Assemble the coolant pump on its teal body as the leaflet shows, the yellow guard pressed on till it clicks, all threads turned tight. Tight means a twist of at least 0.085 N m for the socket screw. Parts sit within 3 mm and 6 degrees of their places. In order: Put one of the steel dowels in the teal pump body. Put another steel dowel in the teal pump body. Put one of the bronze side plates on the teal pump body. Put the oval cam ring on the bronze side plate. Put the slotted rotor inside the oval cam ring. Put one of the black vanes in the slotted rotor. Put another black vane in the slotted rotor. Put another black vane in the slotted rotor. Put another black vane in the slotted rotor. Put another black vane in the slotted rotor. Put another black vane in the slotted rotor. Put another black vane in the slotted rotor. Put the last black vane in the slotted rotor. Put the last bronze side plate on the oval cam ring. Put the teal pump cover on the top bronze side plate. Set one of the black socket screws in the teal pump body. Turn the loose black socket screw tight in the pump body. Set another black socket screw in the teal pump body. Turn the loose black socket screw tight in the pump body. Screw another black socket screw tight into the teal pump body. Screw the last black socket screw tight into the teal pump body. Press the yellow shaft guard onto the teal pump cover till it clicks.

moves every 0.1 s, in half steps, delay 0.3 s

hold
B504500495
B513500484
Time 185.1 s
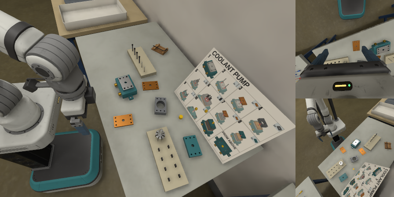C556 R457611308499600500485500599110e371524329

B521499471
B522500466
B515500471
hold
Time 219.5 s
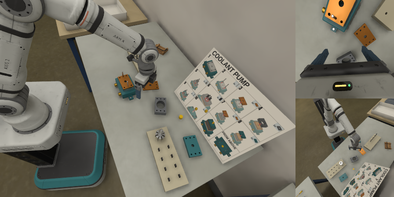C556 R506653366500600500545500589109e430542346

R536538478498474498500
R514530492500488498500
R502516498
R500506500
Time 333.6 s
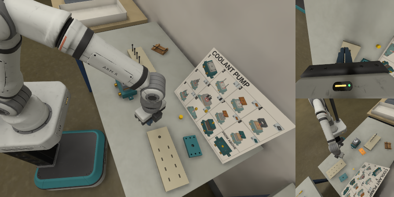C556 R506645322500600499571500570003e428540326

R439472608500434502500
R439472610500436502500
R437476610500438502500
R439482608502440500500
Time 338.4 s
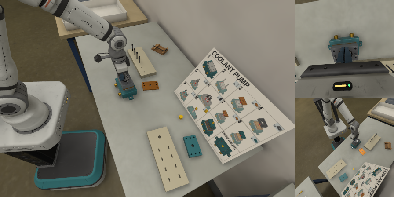C556 R473651382500600500462500592003e410532349

hold
R504484500500494500511
R510466502500488500539
R530464506500476500500
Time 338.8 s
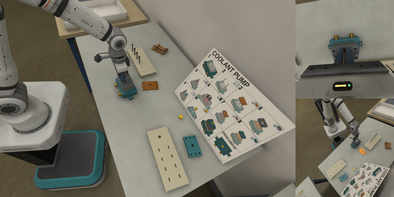C556 R473651382500600500462500592011e410532349

R552474510500462500540
R576496514500444500540
R586514518500430500540
R588526518500424500540
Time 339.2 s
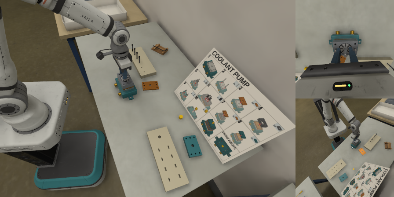C556 R477645383500600500449500586030e409532348

R586534516500422498540
R580546514500422498540
R572558514498424498539
R556570512500432498500
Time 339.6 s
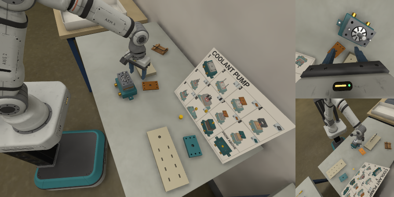C556 R496648387499600500413499549066e423539352

R538572508500444498500
R520558504500466498500
R506538502500484498500
R500518500
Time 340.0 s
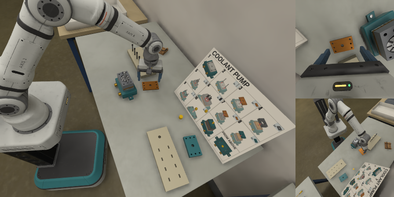C556 R510662389499600500400499497102e438551357

hold
hold
hold
hold
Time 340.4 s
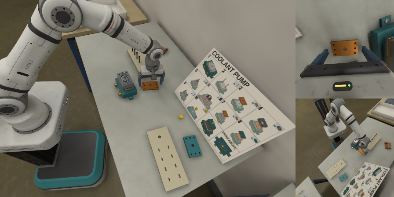C556 R511669390500600500401500486110e443556359

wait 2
R500508500
R500516502
R500518502
R498516500
hold
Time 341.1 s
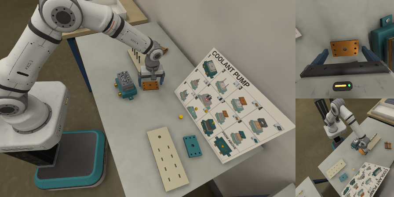C556 R511670390500600500401500486110e443556359

R500502500
hold
R500500500500500500460
R500500500500500500460
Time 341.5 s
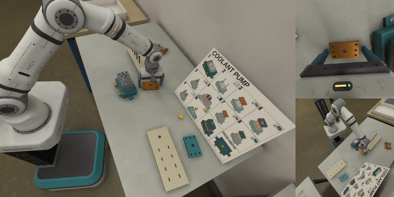C556 R511673390500600500401500486110e444557360

R500500500500500500460
R500500500500500500460
R500500500500500500460
R500500500500500500490
R500500500500500500490
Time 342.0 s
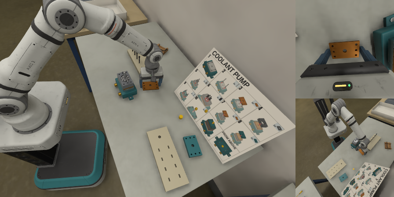C556 R511673390500600500401500486092e444557360

R500500500500500500490
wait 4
R498484500500502500500
R498464500500508500500
R492440498500522500500
R486422496500536500500
R470410494500552500500
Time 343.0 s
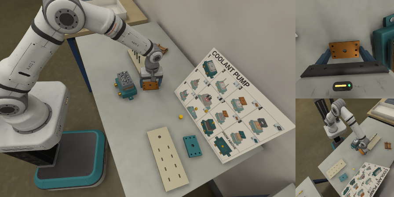C556 R511672390500600500401500486091e443557360

R456408492502564500500
R444414490502570500500
R438424490500572502500
R430432488500572502500
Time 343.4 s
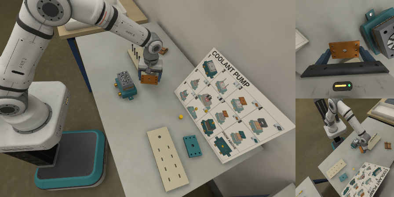C556 R508657389500600500401500513091e436549357

R422440486500568502500
R422450486500560502500
R428466488500550502500
R444490490500536500500
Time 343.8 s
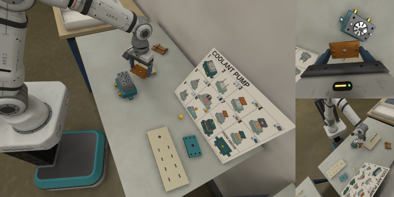C556 R495640387500600500422500562091e420537351

R460510492500524500500
R480522496500514502500
R492522500500508502500
R498512500
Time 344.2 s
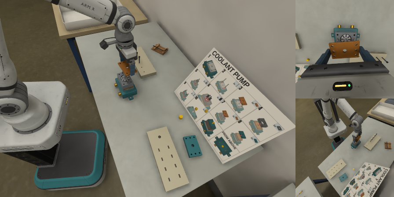C556 R480633384500600500450500587091e407531346

hold
hold
R500498500
hold
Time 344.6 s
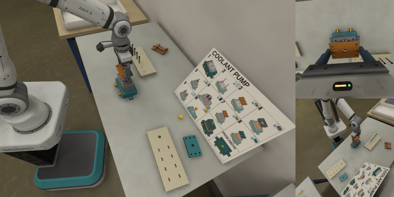C556 R477638384499600500457500590091e407531347

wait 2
R500500500
R500502500
R500504500
R500504500
R500504500
R500504500
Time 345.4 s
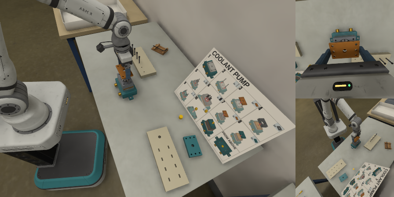C556 R477638384500600500457500590091e407531347

R498504500
R498506500
R500508500
R500510500
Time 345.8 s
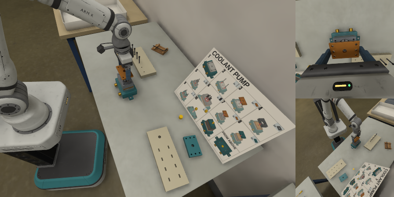C556 R477640384499600500457500590091e408531347

R500508500
R498508500500498500500
R498508500
R498508500
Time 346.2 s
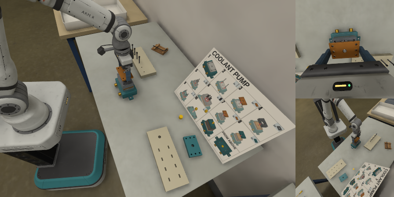C556 R477642384500600500457500590091e409532348

R500508498
R500510498
R498508500
R498506500
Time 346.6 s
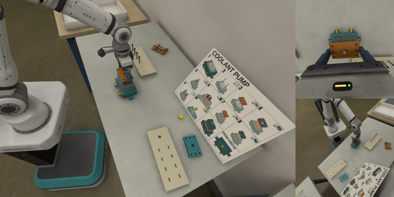C556 R477644384500600500456500590091e410532348

R498504500
R500504500
R500504500
R498506498
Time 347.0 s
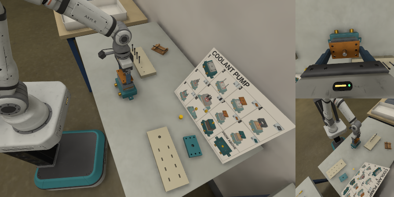C556 R477647384500600500456500590091e411533349

R498508498
R498510498500502500500
R498508500
R498506500
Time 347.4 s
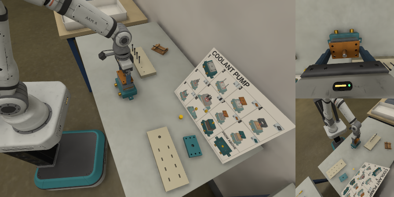C556 R477648384500600500456500590091e412533349

R498504500
hold
hold
R500498500
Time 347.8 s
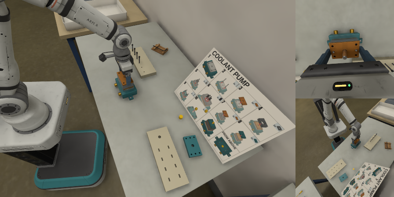C556 R477651384500600500457500590091e413534350

hold
hold
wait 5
R500500500500500500510
hold
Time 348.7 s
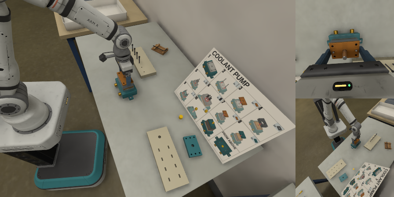C556 R477651384500600500457500590091e413534350

hold
hold
hold
hold
R498484498
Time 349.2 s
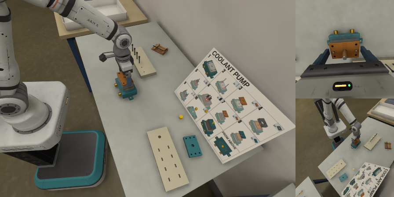C556 R477651384500600499457500590101e413534350

R500466496
R512454486502502500500
R530450470500504500503
R554460446500504500500
R572476428500504500505
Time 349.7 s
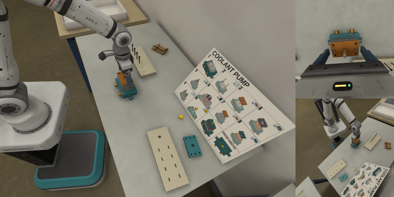C556 R477647383500600500457500590101e411533349

R584494416500506500500
R588504410498508500500
R588512408498510498500
R591516408500510498503
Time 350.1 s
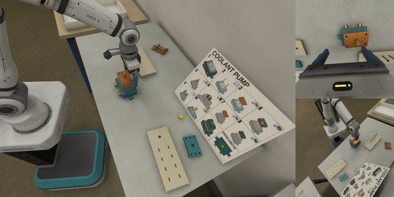C556 R488639373499600500460499591106e413533344

R591516408500508500500
R591516408498508500500
R591516408498510498500
R590516410498510498500
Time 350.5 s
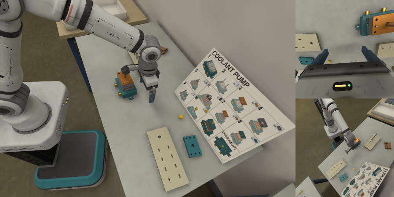C556 R507641353500600501466499594109e426539339

R590516410500510498500
R590518410500508498500
R588524408498508498500
R586530412498508500500
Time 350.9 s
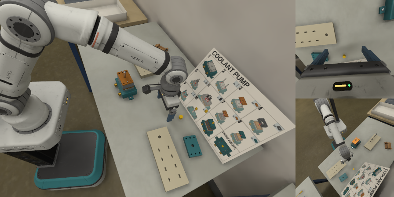C556 R527644333499600500472500596109e441549331

R582546420500508500500
R572560430500506498500
R550568450498504498500
R528564472498504498500
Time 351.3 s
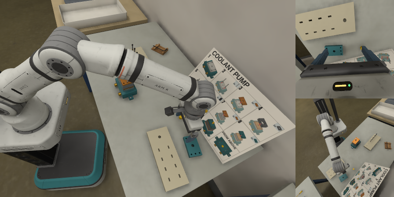C556 R546649314499600500478500598109e457567322

R512548490
R504530498
R502514500
hold
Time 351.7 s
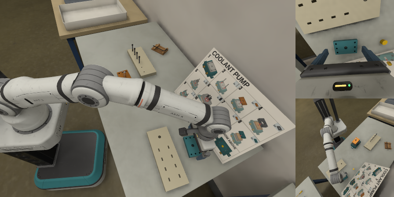C556 R557663302499600500482500598109e467587315

hold
hold
hold
hold
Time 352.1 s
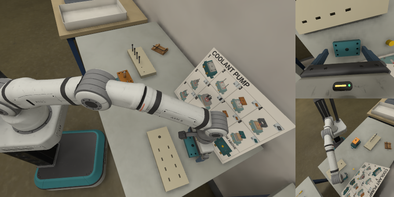C556 R558667302500600500483500598109e468589315

hold
R502510508
R504520514
R504526512
R502522504
R500514500
hold
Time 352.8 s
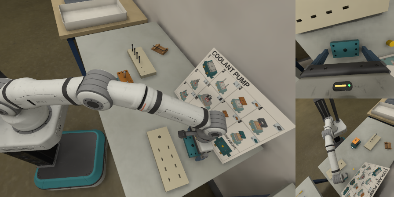C556 R558670304500600500482500598109e468590316

R498500500
R498498500500500500460
R500498500500500500460
R500500500500500500460
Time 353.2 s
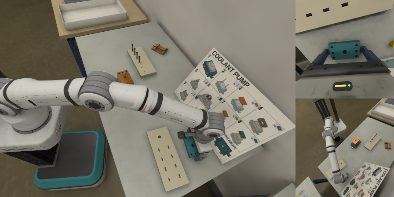C556 R559672304500600500483500598109e469592316

hold
R500498500500500500460
R500498500500500500460
R500498500500500500490
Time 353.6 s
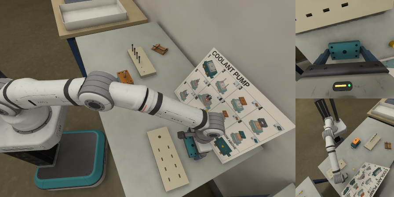C556 R559672304500600500483500598095e469592316

R500498500500500500490
R500498500500500500490
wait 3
R498498500
hold
hold
R498482502
R496464504
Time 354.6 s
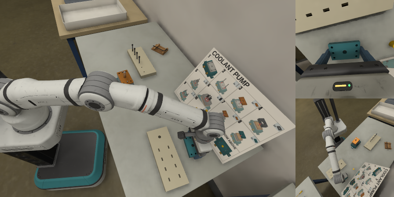C556 R559672304500600500482500598091e469592316

R484440516500498500500
R466426532500496500500
R446422554500494498500
R428430570500494500500
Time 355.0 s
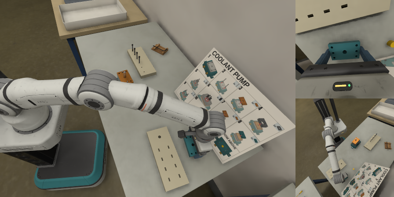C556 R558670304500600500483500598091e468590316

R416440580500494500500
R414450584500492502500
R412456586502492502500
R412458586502492502500
